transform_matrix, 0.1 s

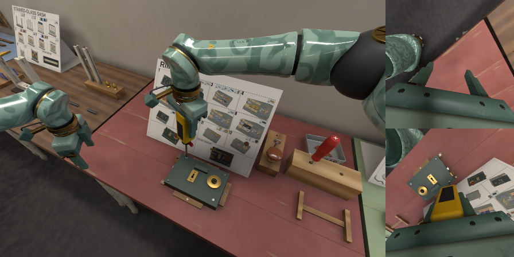R 508 18 183, 0 1 -100, 77 63 1, 42. L 478 333 96, 0 0 -100, 98 17 0, 76. Base. Head 0 48. Camera 164 0 565, 67 0 -74, 0 -100 0
right matrix: -0.633 0.774 0.001 0.508 0.774 0.633 0.014 0.018 0.010 0.009 -1.000 0.183; gripper: 0.042
left matrix: -0.174 0.985 0.001 0.478 0.985 0.174 0.005 0.333 0.004 0.002 -1.000 0.096; gripper: 0.076
base: 0.000 0.000 0.000
head: 0.000 0.838

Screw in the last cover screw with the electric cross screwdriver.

right matrix: -0.639 0.769 -0.002 0.507 0.769 0.639 0.008 0.018 0.008 0.004 -1.000 0.186; gripper: 0.002
